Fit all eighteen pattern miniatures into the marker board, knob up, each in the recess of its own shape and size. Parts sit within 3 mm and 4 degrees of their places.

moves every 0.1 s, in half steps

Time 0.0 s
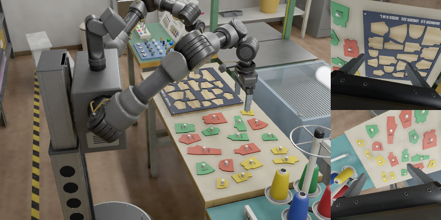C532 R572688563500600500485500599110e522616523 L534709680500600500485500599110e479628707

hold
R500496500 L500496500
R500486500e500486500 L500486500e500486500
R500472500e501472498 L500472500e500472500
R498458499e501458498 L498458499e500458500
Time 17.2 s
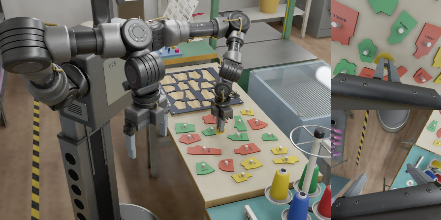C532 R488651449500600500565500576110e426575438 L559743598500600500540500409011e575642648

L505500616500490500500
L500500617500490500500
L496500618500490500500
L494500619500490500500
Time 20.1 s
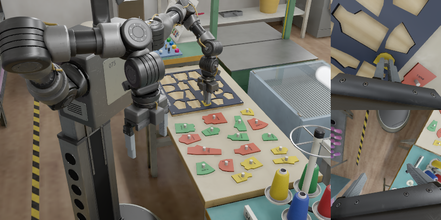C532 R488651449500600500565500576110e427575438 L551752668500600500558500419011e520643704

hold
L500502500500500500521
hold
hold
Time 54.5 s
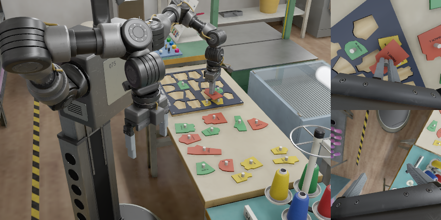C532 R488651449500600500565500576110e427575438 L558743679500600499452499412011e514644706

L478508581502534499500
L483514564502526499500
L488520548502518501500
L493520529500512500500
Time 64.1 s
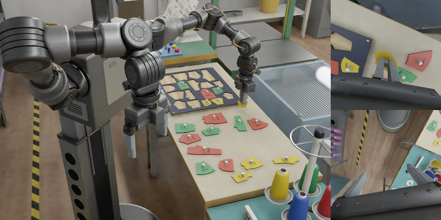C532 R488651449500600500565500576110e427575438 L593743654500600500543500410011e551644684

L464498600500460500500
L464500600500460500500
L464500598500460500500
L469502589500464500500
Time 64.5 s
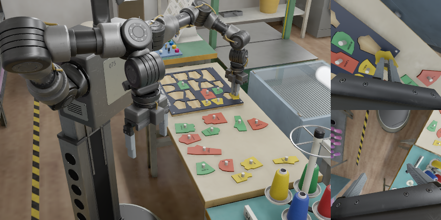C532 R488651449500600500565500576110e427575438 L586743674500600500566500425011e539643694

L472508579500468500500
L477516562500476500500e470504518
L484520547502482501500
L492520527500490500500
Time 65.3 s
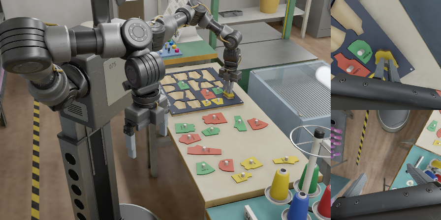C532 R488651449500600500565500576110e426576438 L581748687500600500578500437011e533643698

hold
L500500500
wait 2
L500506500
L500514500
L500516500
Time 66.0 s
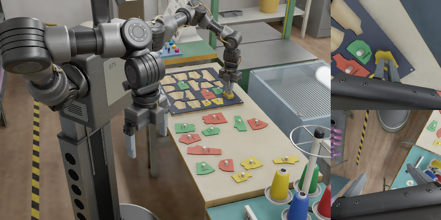C532 R488651449500600500565500576110e426576438 L582750687500600500578500437011e534643698

L499512502
L500510500
L500510500
hold
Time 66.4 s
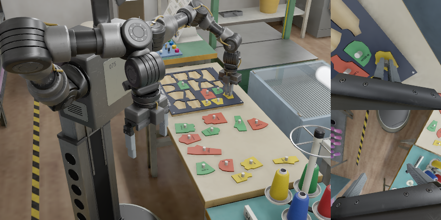C532 R488651449500600500565500576110e426576438 L582752687500600500578500437011e535643697

hold
hold
L500502500500500500521
hold
hold
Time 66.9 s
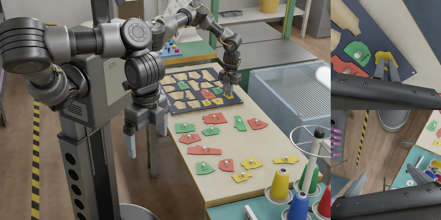C532 R488651449500600500565500576110e426576438 L582752687500600500578500437011e535643697

hold
hold
hold
hold
L500492500
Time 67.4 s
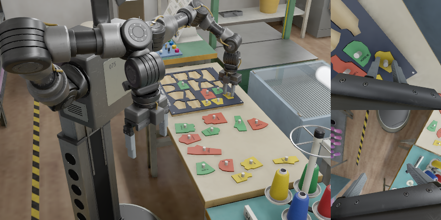C532 R488651449500600500565500576110e426576438 L582752687500600500578500437032e535643697

L499480498
L500466479
L501460456
L504468424
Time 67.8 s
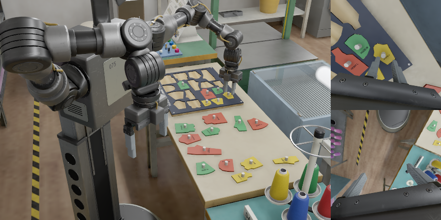C532 R488651449500600500565500576110e426576438 L582746681500600500578500437032e533643698

L503482401
L505494385
L503500384
L503500384e559504457
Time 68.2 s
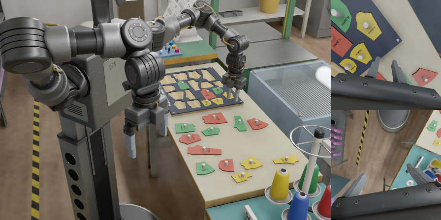C532 R488651449500600500565500576110e426576438 L583744659500600500578500437032e541644693

L503500386e565500451
L503500384e567500443
L504500382e567504437
L503500386e564508432
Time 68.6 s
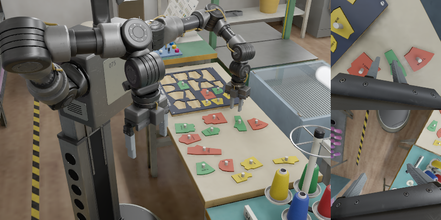C532 R488651449500600500565500576110e427575438 L583744636500600500578500437032e554644682

L503500386e565506423
L503500386e562506418
L504498382e560506411
L503500384e555508408
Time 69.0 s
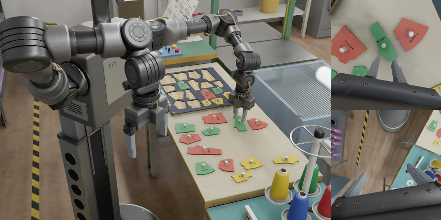C532 R488651449500600500565500576110e427575438 L584744613500600500578500437032e566645666

L504500382e550508402
L503500386e545506399
L503500384e540506393
L503500386e534504393
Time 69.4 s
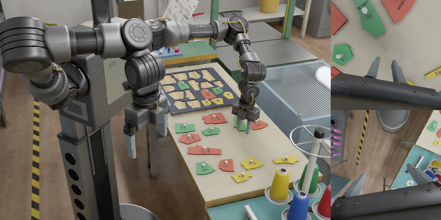C532 R488651449500600500565500576110e427575437 L584745593500600500578500437032e575647645

L504496382e527508389
L505498385e520506391
L503500386
L502504394
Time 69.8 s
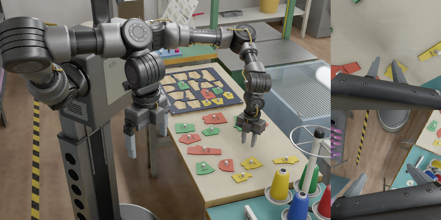C532 R488651449500600500565500576110e427575438 L585745567500600500578500437032e580648623

L502506402
L502512423
L503516442
L502518467
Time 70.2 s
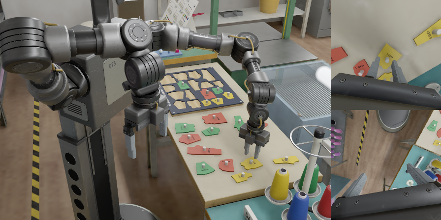C532 R488651449500600500565500576110e427575438 L586747552500600500578500437032e579651607

L501516484
L499510496
hold
L500500500
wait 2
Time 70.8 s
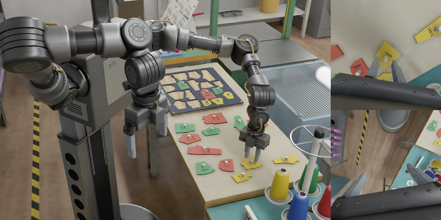C532 R488651449500600500565500576110e427575438 L586749551500600500578500437032e579652605

L500512500
L500522500
L499526502
L502522501
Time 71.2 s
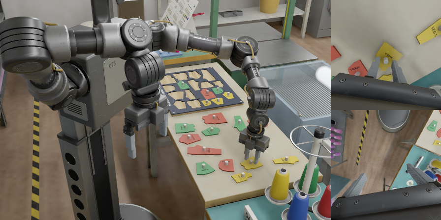C532 R488651449500600500565500576110e427575438 L586752551500600500578500437032e579654604

L500516500
L498510499500500500468
L500504500
L500502500
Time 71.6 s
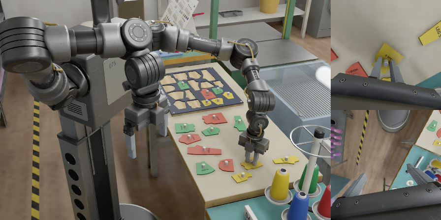C532 R488651449500600500565500576110e427575438 L586755551500600500578500437015e578656604

hold
hold
L500502500
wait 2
L500492500
L499480502
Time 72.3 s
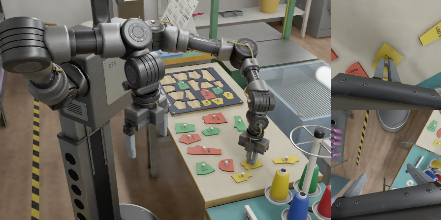C532 R488651449500600500565500576110e427575438 L586755551500600500578500437012e578656604

L501460511500498500500
L499446525500494500500
L495448557500484500500e509464561
L493460588500474500500e506472592
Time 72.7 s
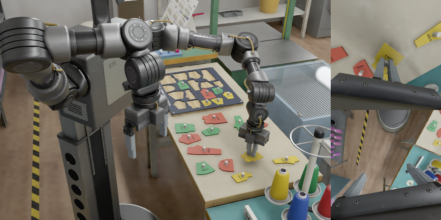C532 R488651449500600500565500576110e427575438 L586747554500600500580500440012e580650611

L489478607500468500500e500486606
L485492612499466502500e493496608
L481500613499466502500e486496611
L477502612500466500500
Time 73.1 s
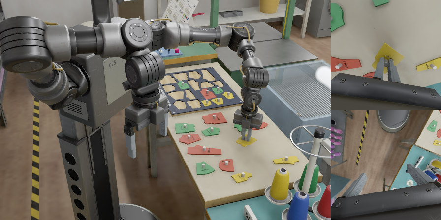C532 R488651449500600500565500576110e427575437 L584743575500600500591500458012e579648633

L475498612500464500500
L471498610502464501500
L465500609502466501500
L462500607500466500500
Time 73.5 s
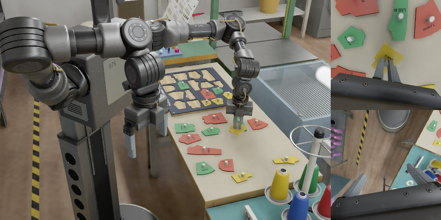C532 R488651449500600500565500576110e426575438 L578743597500600500598500481012e572648654

L460500607500464500500
L456500604499464502500
L451500602499464502500
L447500599500466500500
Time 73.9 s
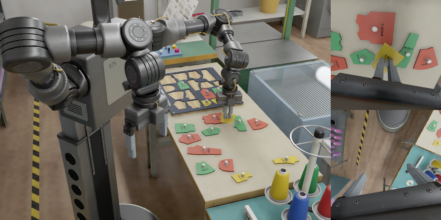C532 R488651449500600500565500576110e427575438 L569743621500600500600500509012e560647675

L443500600502464501500
L442500597502464501500
L438500596500466500500
L435498591500466500500
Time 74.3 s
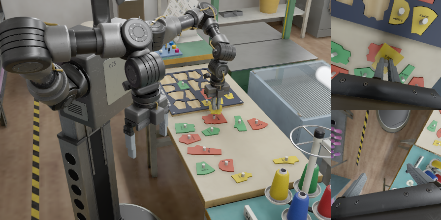C532 R488651449500600500565500576110e427575438 L557743640500600500594500533012e543644692

L429498590500466500500e394476568
Re500502500 L428500587500466500500e390478559
L433504576500470500500e398480549
L441508566500474500500e414482537
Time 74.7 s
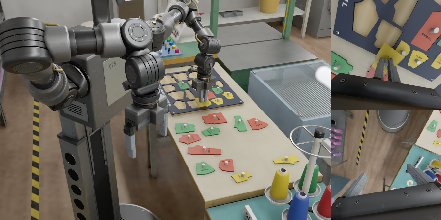C532 R488650449500600500565500576110e427575438 L543743658500600500584500554012e521639704

L454514549500480500500e437486523
L464520537499484502500e456496516
L479520521e479500506
L491518510500496500500
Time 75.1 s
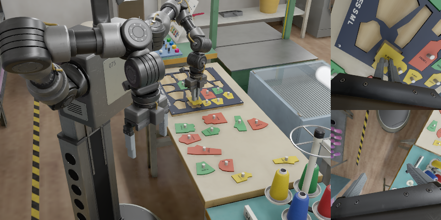C532 R488651449500600500565500576110e427575437 L536746665500600500578500563012e512638707

L497512503
L500506500
L500502500
hold
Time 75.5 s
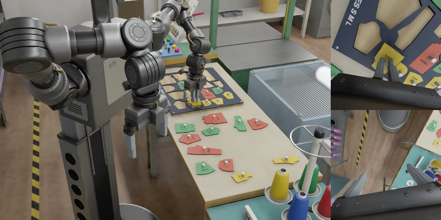C532 R488651449500600500565500576110e427575438 L535748666500600500577500563012e512638707

hold
L500506500
L500514500
L500514500
L500512500
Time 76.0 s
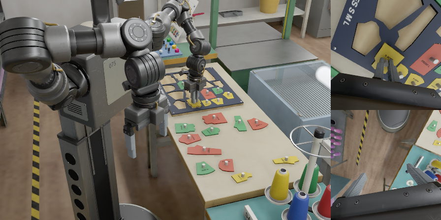C532 R488651449500600500565500576110e427575438 L535750666500600500578500563012e514639706

L500510500
L498510499
hold
L500502500
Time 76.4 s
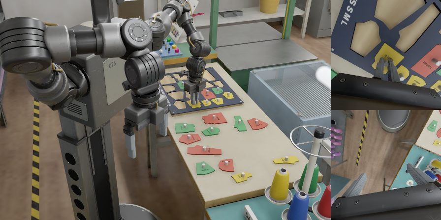C532 R488651449500600500565500576110e427575438 L535752666500600500577500563012e515639706

hold
hold
L500502500500500500521
hold
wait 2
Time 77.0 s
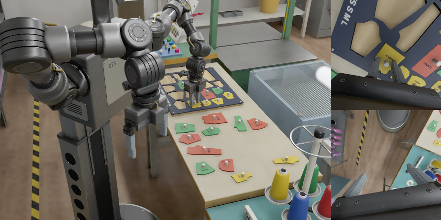C532 R488651449500600500565500576110e427575437 L535752666500600500577500563033e515639706

hold
hold
L500496500
L500486500
L509472492500504500500
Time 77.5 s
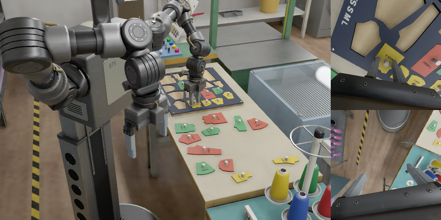C532 R488651449500600500565500576110e427575438 L535751666500600500577500563033e514639706

L523462478500508500500
L543464454500516500500
L562478431500524500500
L573492411500530500500
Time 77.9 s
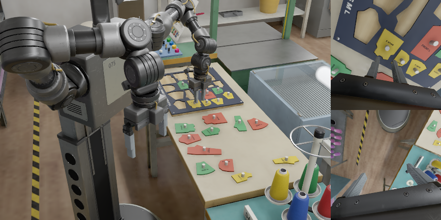C532 R488650449500600500565500576110e427575438 L543745658500600500583500555033e522639703

L573498401500532500500
L564500398500534500500
L553498393500536500500
L541498389500536500500e607520409
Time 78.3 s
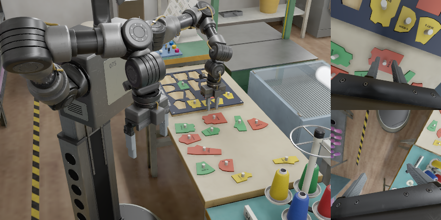C532 R488651449500600500565500576110e427575438 L556744638500600500594500534033e545645690

L531500384500538500500
L517500382500538500500
L500500381500538500500
L486500381500538500500
